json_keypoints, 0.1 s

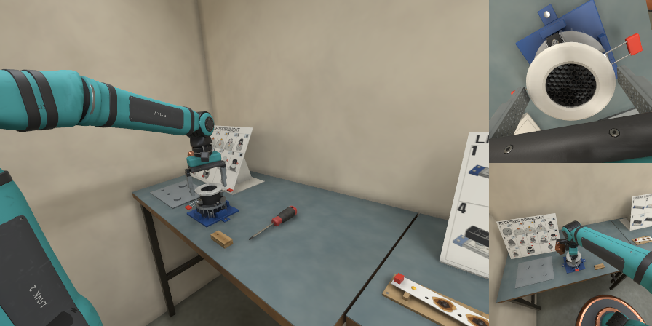R 468 239 102, 0 0 -100, -99 11 0, 109. Camera 175 -485 399, 51 81 -28, 83 -55 -11
{"arm": {"points": [468.0, 239.4, 221.8, 532.5, 232.2, 102.1, 404.4, 246.6, 101.6]}}

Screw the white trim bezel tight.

{"arm": {"points": [467.9, 238.8, 221.7, 510.3, 253.2, 101.9, 426.0, 224.8, 101.6]}}
